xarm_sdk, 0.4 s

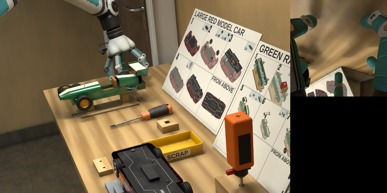R 647 375 39, 17 -26 -95, 92 -30 24, 116, tips 0 -66 147, 63 -20 147, 39 53 147, -39 53 147, -75 -15 145. Base. Camera 218 -1226 628, 26 89 -38, 94 -32 -11
arm.set_servo_cartesian([646.7, 374.7, 39.4, 165.7, 10.9, 69.3])
arm.set_gripper_position(622)
arm.move_thumb(0.0, -65.5, 146.5)
arm.move_index(62.8, -20.2, 146.6)
arm.move_middle(38.8, 53.2, 146.9)
arm.move_ring(-38.9, 53.5, 146.7)
arm.move_little(-75.0, -15.4, 144.7)
base.move(0.0, 0.0, 0.0)

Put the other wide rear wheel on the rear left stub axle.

arm.set_servo_cartesian([648.0, 380.5, 51.1, 165.4, 11.9, 70.8])
arm.set_gripper_position(623)
arm.move_thumb(0.0, -65.7, 146.5)
arm.move_index(63.2, -20.8, 146.6)
arm.move_middle(39.1, 53.5, 146.9)
arm.move_ring(-38.6, 53.2, 146.7)
arm.move_little(-63.0, -20.4, 146.7)
